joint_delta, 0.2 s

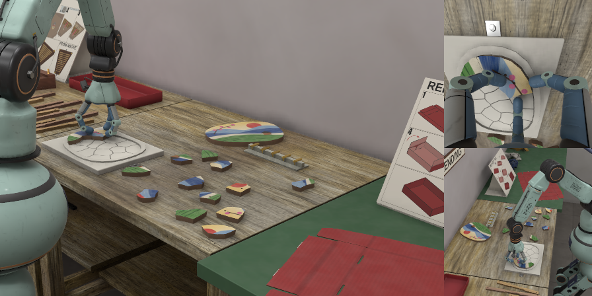R joints -35 39 105 -2 33 62, 356 292 26, -9 1 -100, 90 -43 -9, 42, tips 0 -30 133, 24 14 132, -26 15 133. Torso joints 277. Base. Camera -548 -1307 660, 60 72 -35, 77 -64 1

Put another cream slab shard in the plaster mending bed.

R501485504501510498501t500500500i501500501m501500500
